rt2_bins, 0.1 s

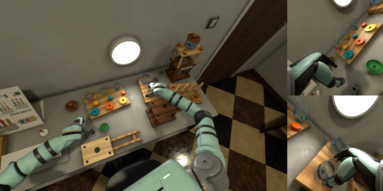R 599 -294 105, 0 0 -100, 98 -18 0, 62, tips 12 2 104, 20 79 106, 6 76 105. L 482 198 163, 0 0 -100, -100 0 0, 22, tips 13 -15 104, 13 -63 105, 5 -36 62. Base. Camera 152 7 965, 44 -24 -87, -36 -93 7

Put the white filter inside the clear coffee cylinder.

0 128 128 128 128 128 128 82 128 130 128 128 127 128 128 127 128 128 128 128 128 128 128 185 128 128 128 128 128 128 128 128 128 128 128 128
